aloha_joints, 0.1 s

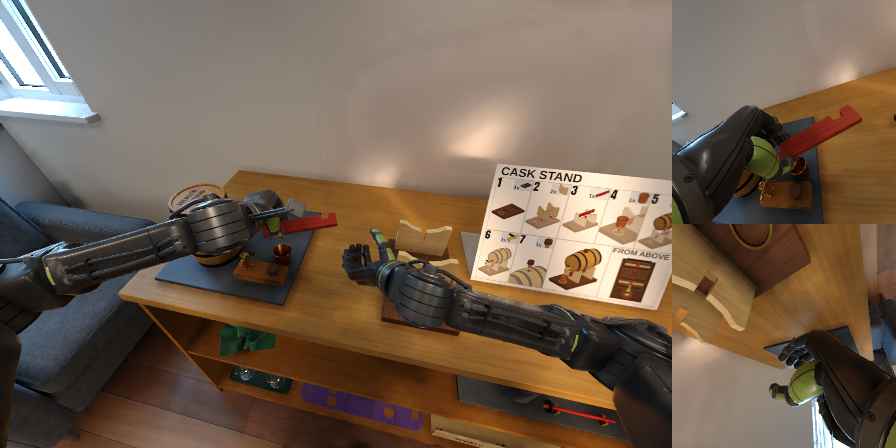R joints 55 36 -72 128 14 -73 -95, 506 -50 170, 98 18 6, 0 33 -94, 38, tips 15 20 125, 21 73 126, 4 73 125, -13 74 122, -28 76 109. L joints 72 48 -73 124 29 -79 87, 528 141 191, 34 -18 -92, -93 -17 -31, 24, tips 14 -26 124, 21 -66 126, 4 -66 125, -13 -65 121, -28 -62 110. Torso joints 434. Base. Head 2 41. Camera 107 4 571, 75 3 -66, 4 -100 0
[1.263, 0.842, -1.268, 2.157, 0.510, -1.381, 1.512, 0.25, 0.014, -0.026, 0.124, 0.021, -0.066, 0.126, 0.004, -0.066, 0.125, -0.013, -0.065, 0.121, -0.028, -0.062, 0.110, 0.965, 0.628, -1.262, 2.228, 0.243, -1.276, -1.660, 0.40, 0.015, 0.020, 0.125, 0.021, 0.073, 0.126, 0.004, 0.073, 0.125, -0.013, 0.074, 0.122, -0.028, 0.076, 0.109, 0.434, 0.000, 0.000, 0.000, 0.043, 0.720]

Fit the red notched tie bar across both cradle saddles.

[1.263, 0.843, -1.268, 2.157, 0.510, -1.381, 1.512, 0.10, 0.014, -0.051, 0.116, 0.020, -0.051, 0.121, 0.004, -0.061, 0.124, -0.012, -0.061, 0.120, -0.028, -0.062, 0.110, 0.983, 0.573, -1.347, 2.212, 0.139, -1.322, -1.736, 0.40, 0.015, 0.020, 0.125, 0.021, 0.073, 0.126, 0.004, 0.073, 0.126, -0.013, 0.074, 0.122, -0.028, 0.076, 0.109, 0.434, 0.000, 0.000, 0.000, 0.043, 0.720]
